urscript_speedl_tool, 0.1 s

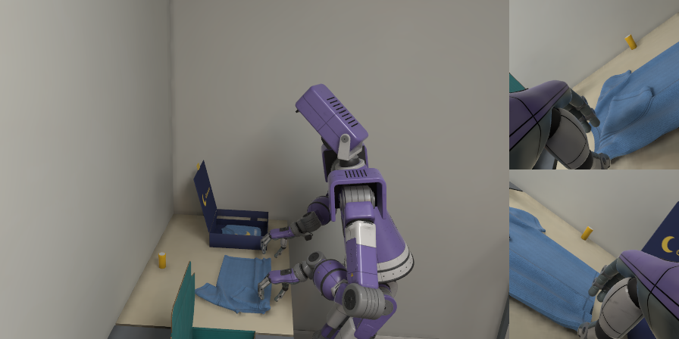R 108 951 1682, -33 94 1, -94 -33 4, 39, tips 15 20 124, 21 74 125, 4 74 125, -12 75 122. L 94 950 1371, -32 95 1, 95 32 -4, 39, tips 15 -20 125, 21 -74 126, 4 -74 126, -13 -74 122. Base. Camera 1008, 1 32 95, 100 -4 0

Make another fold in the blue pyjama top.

speedl(in_tool([-0.006, 0.019, -0.054, 0.10, 0.04, 0.02]), a=5) # right
rq_move(138) # right
set_thumb([0.000, 0.000, 0.000]) # right
set_index([0.000, 0.000, 0.000]) # right
set_middle([0.000, 0.000, 0.000]) # right
set_ring([0.000, 0.000, 0.000]) # right
speedl(in_tool([0.003, -0.017, -0.057, -0.07, 0.01, 0.00]), a=5) # left
rq_move(136) # left
set_thumb([0.000, 0.000, 0.000]) # left
set_index([0.000, 0.000, 0.000]) # left
set_middle([0.000, 0.000, 0.000]) # left
set_ring([0.000, 0.000, 0.000]) # left
set_base([0.000, 0.000, 0.00])
